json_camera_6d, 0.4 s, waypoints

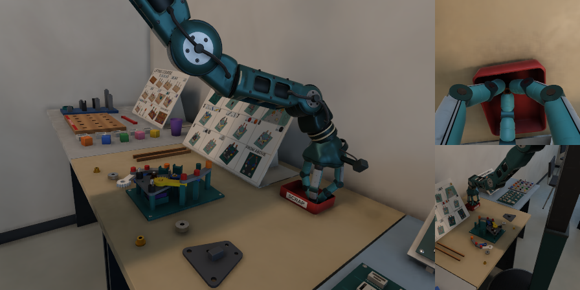R 244 128 629, -7 95 31, -100 -8 3, 8, tips 0 -13 152, 10 6 151, -11 6 152. Base. Camera 318, 7 -95 -31
{"arm": {"position": [0.244, 0.128, 0.629], "rotation": [-0.054, 0.307, -0.950, -0.996, -0.079, 0.031], "gripper": 0.008, "thumb": [0.000, -0.013, 0.152], "index": [0.010, 0.006, 0.151], "middle": [-0.011, 0.006, 0.152]}, "base": [0.000, 0.000, 0.000]}

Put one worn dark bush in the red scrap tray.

{"arm": {"position": [0.245, 0.128, 0.630], "rotation": [-0.054, 0.307, -0.950, -0.996, -0.079, 0.031], "gripper": 0.013, "thumb": [0.000, -0.015, 0.152], "index": [0.011, 0.007, 0.151], "middle": [-0.013, 0.008, 0.151]}, "base": [0.000, 0.000, 0.000]}
